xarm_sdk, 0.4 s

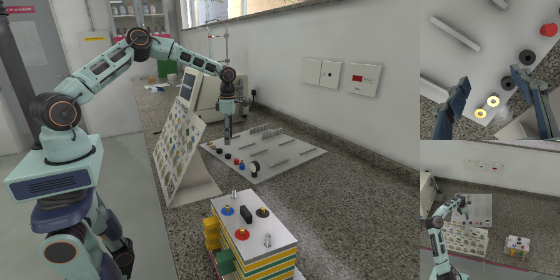R 630 111 76, -1 1 -100, -49 -87 0, 73. Base. Camera 268 -787 498, 27 87 -41, 95 -32 -7
arm.set_servo_cartesian([630.3, 111.3, 76.2, -180.0, 0.6, -29.3])
arm.set_gripper_position(448)
base.move(0.0, 0.0, 0.0)

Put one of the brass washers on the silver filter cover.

arm.set_servo_cartesian([579.5, 157.7, 68.1, -181.0, 0.6, -61.8])
arm.set_gripper_position(238)
